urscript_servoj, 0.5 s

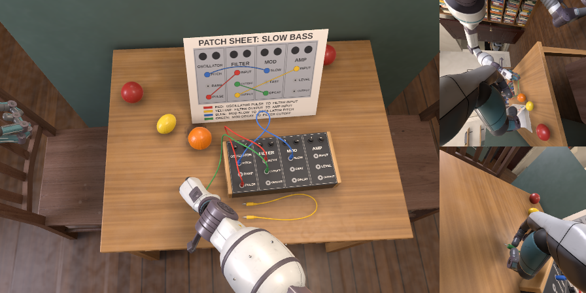R joints -25 102 27 129 48 -27 15, 575 -331 27, 21 -17 -96, 62 78 0, 0, tips 24 47 132, 28 72 135, 9 56 78. L joints 102 68 -68 118 126 -51 -113, 647 152 250, 58 -50 -64, 65 76 0, 12, tips 24 -35 133, 26 -81 135, 9 -55 93. Torso joints 370. Base. Camera 332 -433 1154, 34 7 -94, 19 -98 0
servoj([-0.4442, 1.7874, 0.4774, 2.2447, 0.8316, -0.4680, 0.2631]) # right
rq_move(255) # right
set_thumb([0.024, 0.047, 0.132]) # right
set_index([0.028, 0.072, 0.135]) # right
set_middle([0.009, 0.056, 0.078]) # right
servoj([1.7796, 1.1934, -1.1914, 2.0618, 2.2066, -0.8930, -1.9721]) # left
rq_move(229) # left
set_thumb([0.024, -0.035, 0.133]) # left
set_index([0.026, -0.081, 0.135]) # left
set_middle([0.009, -0.055, 0.093]) # left
set_torso([0.370])
set_base([0.000, 0.000, 0.0000])

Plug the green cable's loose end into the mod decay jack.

servoj([-0.7519, 1.9491, 0.7335, 2.3620, 0.4129, -0.7420, 0.8893]) # right
set_thumb([0.027, 0.066, 0.122]) # right
set_index([0.031, 0.052, 0.122]) # right
servoj([1.7790, 1.1929, -1.1914, 2.0611, 2.2072, -0.8929, -1.9731]) # left
set_base([0.000, 0.000, 0.0001])
